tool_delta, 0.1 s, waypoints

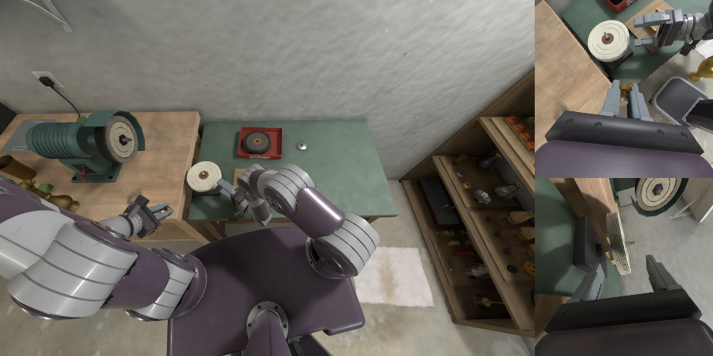R -196 797 398, -80 -1 60, 3 -100 2, 75. L -348 668 244, 30 75 59, 67 28 -69, 18. Base. Camera 1688, 0 87 49, 100 0 0

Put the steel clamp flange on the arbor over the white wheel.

R459518475493484517500 L500500500499500499483 B501500500
